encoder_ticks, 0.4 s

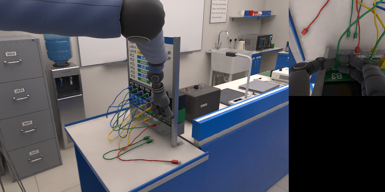R joints 86 44 -109 93 -55 -13 51, 861 -283 960, 27 7 -96, 6 99 8, 7, tips 0 -18 159, 15 10 160, -15 14 159. Torso joints 907. Base. Camera 182 -1051 1464, 55 76 -34, 80 -59 -2
3025,2544,806,3101,1424,1900,2623,7,0,-18,159,15,10,160,-15,14,159,907,0,0,2048

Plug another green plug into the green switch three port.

3025,2540,809,3091,1420,1905,2625,0,0,2,146,15,-6,151,-15,0,152,907,0,0,2048
